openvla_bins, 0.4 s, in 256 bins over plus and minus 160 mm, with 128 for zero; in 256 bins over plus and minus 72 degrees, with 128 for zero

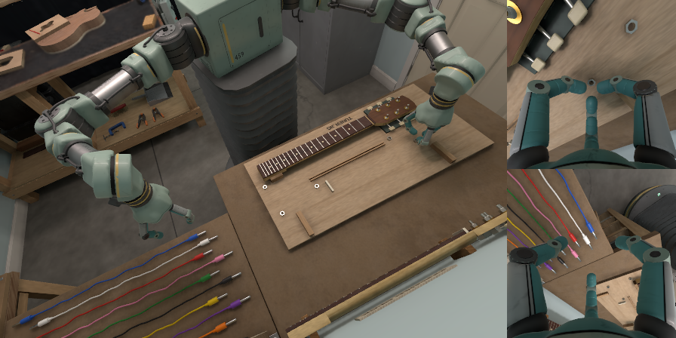R -218 134 643, 17 52 84, 57 -74 35, 80, tips 0 -48 147, 42 24 147, -42 24 147. L 543 -107 791, 16 52 84, 97 -26 -3, 18, tips 0 17 133, 15 -8 133, -15 -8 132. Base. Camera 739, -16 -52 -84

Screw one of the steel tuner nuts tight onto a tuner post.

128 128 128 128 128 128 143 128 128 128 128 128 128 128 128 128 130 136 142 128 128 129 31 128 128 128 128 128 128 128 128 128 128 128 128
